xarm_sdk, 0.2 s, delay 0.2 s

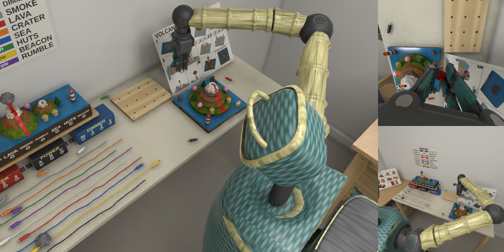R 718 -426 204, 1 0 -100, 92 -40 1, 16. Base. Camera -32 503 1204, 38 -53 -76, -76 -64 6
arm.set_servo_cartesian([718.2, -426.3, 204.0, 179.4, -0.2, 66.7])
arm.set_gripper_position(122)
base.move(0.0, 0.0, 0.0)

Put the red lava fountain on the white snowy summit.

arm.set_servo_cartesian([629.9, -473.0, 205.7, 180.1, 0.2, 70.4])
arm.set_gripper_position(89)
